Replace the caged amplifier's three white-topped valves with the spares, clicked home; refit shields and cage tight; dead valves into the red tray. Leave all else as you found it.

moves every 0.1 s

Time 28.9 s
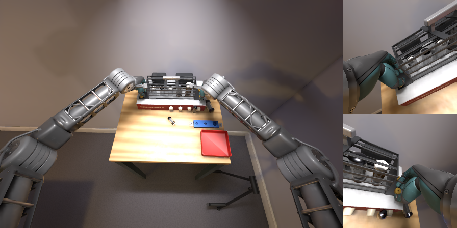C559 R541644362490599503537501593022t514529624i524565625m507566625r490540566e595604267 L464642368511599500497500400016t517466623i523435625m506435625r490460566e401596271 E501559

Lt493504500
R499500500500502500500 Lt493505501
Lt492505501
hold
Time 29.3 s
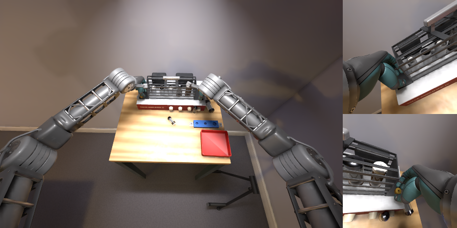C559 R541645362491599503544501590022t515528624i524565625m507566625r490540566e593604268 L464642368511599500497500400021t516471624i523435625m506435625r490460566e401596271 E501559

Lt492502500
hold
hold
Lt493499499
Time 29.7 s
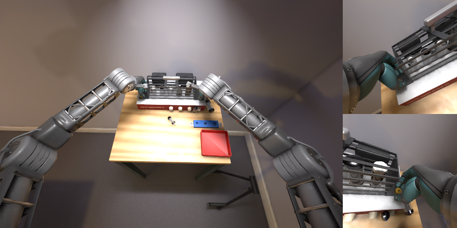C559 R540645362491600503544501590022t515528624i524565625m507566625r490540566e593604268 L464642368511599500497500400024t515474625i523435625m506435625r490460566e401596271 E501559

R498500500 Lt493498499
Lt493497499
Lt494496498
hold
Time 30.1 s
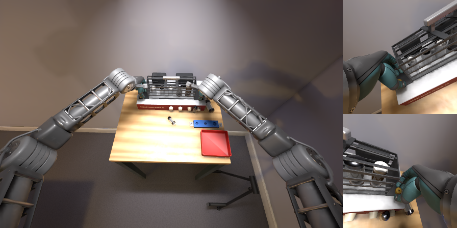C559 R540645362491600503544501590022t515528624i524565625m507566625r490540566e593604268 L464642367511599500497500400025t514475625i523435625m506435625r490460566e401596271 E501559

Lt494495498
Rt500505500i500497500m500496500 Lt494495499
Rm500495500 Lt495494499
Rt500505500i500497500
Rt500504500i500496500m500495500
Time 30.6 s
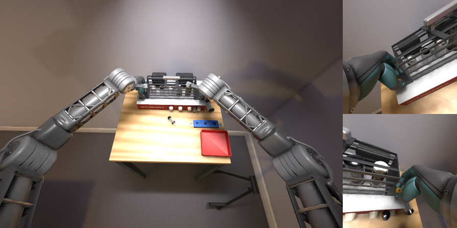C559 R540645362491600503544501590015t515532625i524562625m507561625r490540566e593604268 L464642367511599500497500400024t514474625i523435625m506435625r490460566e401596271 E501559

Rt500499500m499500500 Lt495494498
Rt501506498i499498499m499497498 Lt495493498
Rt502522492i498492497m499490495r500500498
Rt503528488i498489495m499488494r500500497
Rt503528488i498487495m500488495 Lt495493498
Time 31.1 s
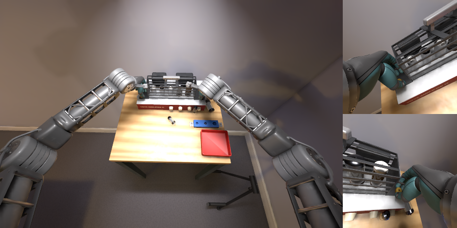C559 R540645362491600503544501590011t515535624i524561625m506560624r490540564e593604268 L464642367511599500497500400023t515473624i523435625m506435625r490460566e401596271 E501559

R499500501500496500500m500487494r500500497 Lt495493498
R499501501500491500500r500500497 Lt495492498
R499501501500488500500
R498501501500488500500t503528488r500501497
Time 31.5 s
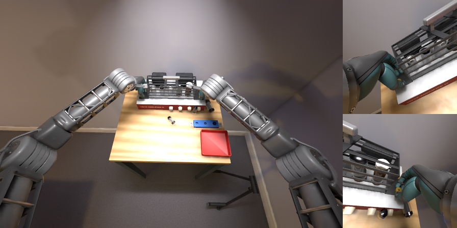C559 R540645362491600502532501595010t516535624i524560624m506559624r490540560e595604267 L464642367511599500497500400023t515473624i523435625m506435625r490460566e401596271 E501559

R498501501500488501500t502530486i497486495m499486494
R497500500500488501500t502532484i497485494m499486493r500501497
R497500500500488501500t501533484i497484494m499486493 Lt496492498
R497500500500488501500t501531485r500501498
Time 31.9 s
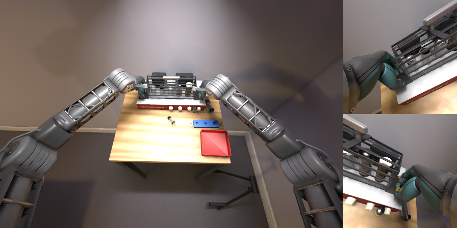C559 R540645362490600501516501599009t518536623i524560625m504559624r490542557e598604266 L464642367511599500497500400023t515473624i523435625m506435625r490460566e401596271 E501559

R497500500500488501500t500530485i497485494e506495499 Lt496491498
R497500500500487500500t499529486r500501499
R497500500499487500500t498527487m502487494r500501499
R497500500499488501500i497485494
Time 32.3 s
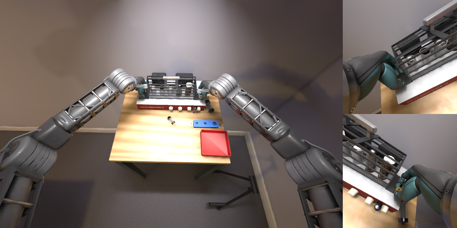C559 R541645361491600499498501600009t520536623i524561625m505558624r490543556e600602265 L464643367511599500497500400022t515472624i523435625m506435625r490460566e401596271 E501559

R496500500500488501500t496526488m501488494
R495500500500487501500t493526488m500489495
R494499499500487501500
R495499499499487501500
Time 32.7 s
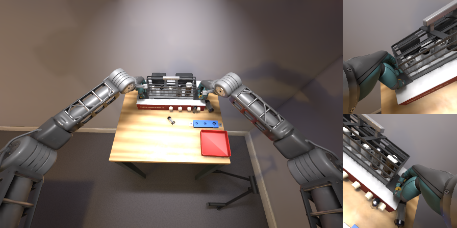C559 R541645361491600498481501598008t522537623i524562625m504557624r490543556e601602264 L464643367511599500497500400021t515472624i523435625m506435625r490460566e401596271 E501559

R494500499499487501500t490525489 Lt496492498
R494500499500487501500
R494499499500487501500t488524489m501492496
R494499498499487501500t486523489
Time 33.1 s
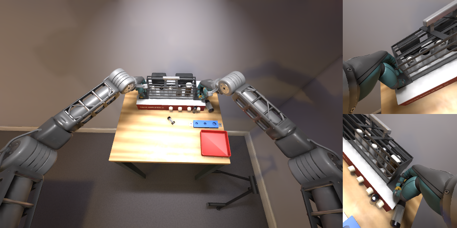C559 R541645362492600496465501594007t523537623i524563625m504556624r490543556e602601264 L464642367511599500497500400019t515469624i523435625m506435625r490460566e401596271 E501559

R494499498499491501500t484522490i497483494m501494497
Rt484521490 Lt495496498
Lt495496499
Rt497518492m501495497 Lt495497499
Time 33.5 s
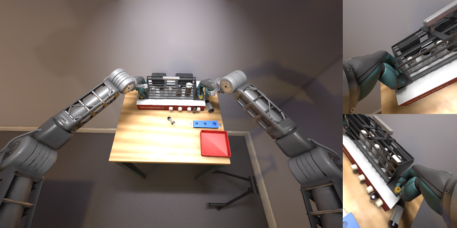C559 R541645362491600495461501592000t504545619i523563625m505555623r490543556e602601264 L464642368511599500497500400019t516470624i523435625m506435625r490460566e401596270 E501559

Rt512515495i498485496m500492497 Lt495497499
Rt513513496i499486496m500493497 Lt495497499
Rt512512496i499487496
Rt511507498i499490496m500496497r500499502 L497501501t495498499
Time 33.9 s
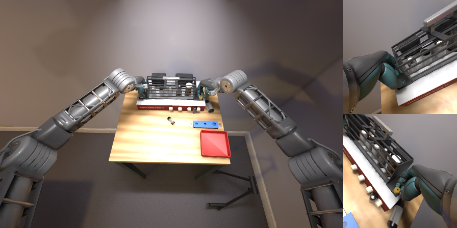C559 R541645362491600495460501592000t506545620i524562626m505555624r490543556e601601264 L464642368511599500498500400020t516470624i523435625m506435625r490460566e401596270 E501559

R492501496499500501500t510494502i499497498m501503500r500498506 L499500501
R493502497499508501500t508485504i499502499m501509501 L498500489t495498499
R495502498499518501500t508484504i499503500m501509502r500499506 L495501474
R496502498500524500500t510487503m500508502r500499505 L490502475
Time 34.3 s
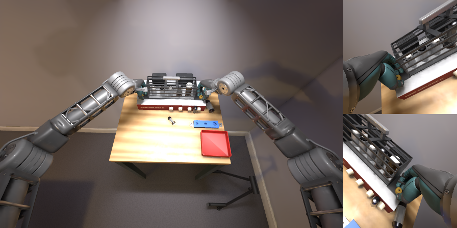C559 R540645362490599496476502597019t513530624i523565625m506564625r490541563e602601264 L464642362511599501497501400022t511469623i523435625m507428627r490460566e399597269 E501559

R499500499500526500500m500503501r500499504 L488502488t502502501
R501499494500522500500t502499500m500501500 L485504496t504503501m499510498
R498500486500514500500t499501500r500500501e505501497 L484504497m499512497
R493500488500507500500t498502500 L481505497m499514496
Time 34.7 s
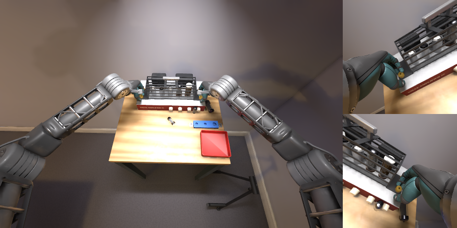C559 R540644359490599500503501600027t516527625i524570626m506569626r490540566e602603263 L460641361512599501497502400024t514471624i525433625m507430627r490460566e394597265 E501559

R488500495i500496499 L480507497t501501500m499515495
R488500508i500494499m500495499 L488509508m499505498
R493501520i500495499m500493498 L497508523i497505500m500497501
R501501518i500499500m500493498 L508505520i498504500m500495502
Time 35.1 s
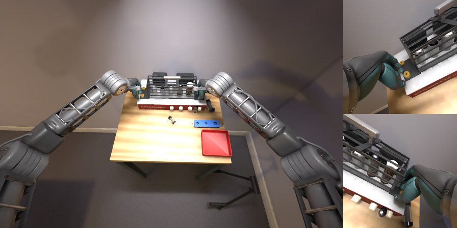C559 R537645364489599499504502600022t515528625i524564625m506565625r490540566e598602267 L457643367511599500497500400020t515472624i523435625m506438624r490460566e397597267 E501559

R510499508i500501500m500499499 L515498509i500501500
R513501500m500501500 L514499500m500498501
R514502500t497502499 L515499500i501499500e508496506
R516501504t494501499 L515498503t506498500
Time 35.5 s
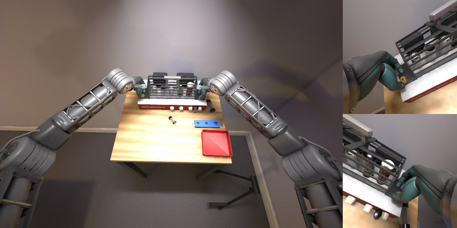C559 R540645365489599499504501600023t523527625i524565625m506565625r490540566e598602267 L462643367510599499498500400027t509477625i524435625m506435625r490460566e401597270 E501559

R518501503t491502498 L513498503t508495500
R518501490t488503499 L510499490t510492500
R518501475t487504499 L508499477t511490499
R510500478t486505498 L500501478t507492499
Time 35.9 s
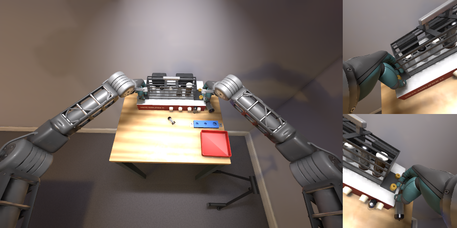C559 R546645359490599499504501600022t513528624i524565625m506565625r490540566e603602263 L464642362511599500497501400022t518470624i524435625m506431627r490460566e398597269 E501559

R491501489t498501500 L489501491t499499500
R482500499t502499500 L487501505t497502500m500507498
R480499499t504499501 L491503512t496503500m499510497
R476499498 L496501508m499509497
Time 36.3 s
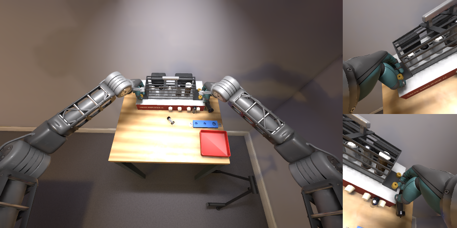C559 R543645359491600499506501600024t514529624i521569626m506565625r490540566e603603263 L462643364511599500497500400021t516471624i524435625m506435625r490460566e397597268 E501559

R473499500i502497500 L497499502m500504499
R475499510t501500500i503494499 Lm500499500
R488501521i501491498e483493514
R495500518i500497499 Lm500498501
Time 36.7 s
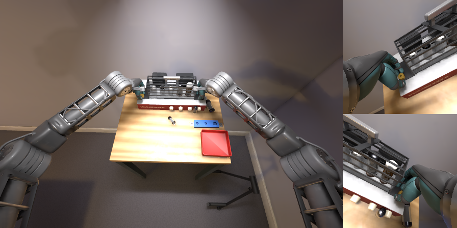C559 R538645364490599499504502600021t515529624i524564625m506565625r490540566e598602267 L461642364511599500498500400022t515472624i524435625m506435625r490460566e398597268 E501559

R508500508i500501500 Lm500499501
R513501500
R515502501 L501501499
R516502503t493501500
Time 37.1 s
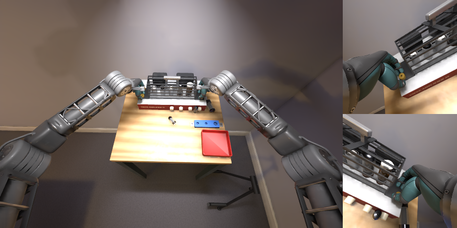C559 R540644365489599499504501600024t524526625i524565625m506565625r490540566e598601267 L461642364511599500498500400022t515472624i524435625m506435626r490460566e398597268 E501559

R517502503t490502500
R518502489
R518503474
R509501477t485506498
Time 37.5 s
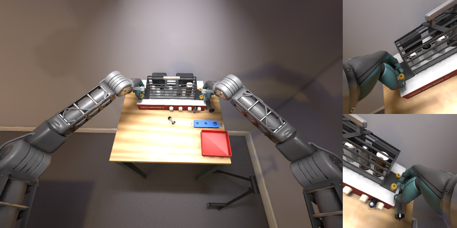C559 R546645359490599499504501600022t514528625i524566625m506565625r490540566e603602263 L461642364511599500498500400022t515472624i524435625m506435626r490460566e397597268 E501559

R491499490t497501499
R483498500t502500500
R480498500i500498500
R476499499i501497500
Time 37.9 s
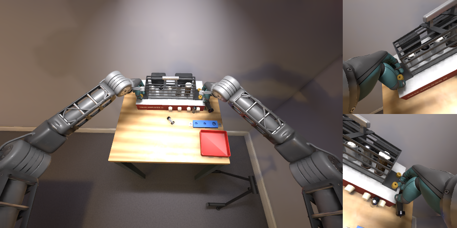C559 R543645359491600499506501600023t514529624i521569626m506565625r490540566e603603263 L462642364511599500498500400022t515472624i524435625m506434626r490460566e397597268 E501559

R473498500
R475499510i503494499
R488501521i501490498
R497501518i500497499
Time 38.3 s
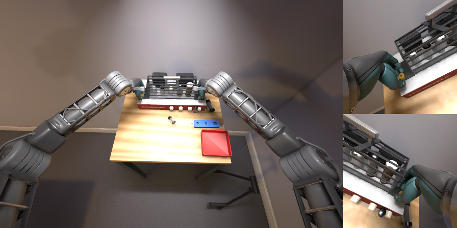C559 R538645364490599499504502600021t514529624i524563625m506566625r490540566e597602267 L461642364511599500498500400022t515472624i524435625m506434626r490460566e398597268 E501559

R509500508i500501500
R513500501
R515501501e508497497
R512501502e507496498
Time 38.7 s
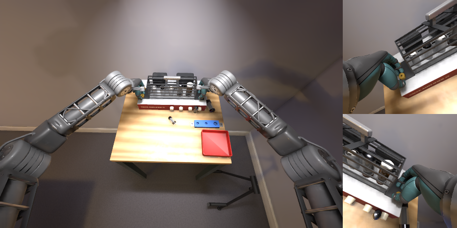C559 R540645365489599499504501600024t523526625i524565625m506565625r490540566e598602267 L461642364511599500498500400022t515472624i524435625m506434626r490460566e398597268 E501559

Rt491502499
Rt488504499
Rt487504498
Rt485505498
Rt484505498
Rt482506498 L503500501
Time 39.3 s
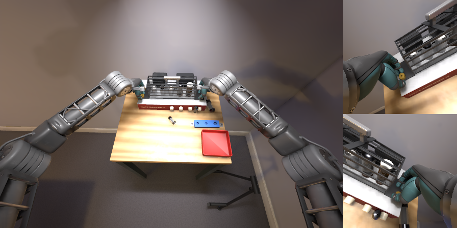C559 R540645365488599499504501600024t523526624i524565625m506565625r490540566e599601267 L461642364511599500498500400022t515472624i524435625m506434626r490460566e398597268 E501559

Rt481506498 L505500501
Rt480506497
Rt480507497
Rt479507496
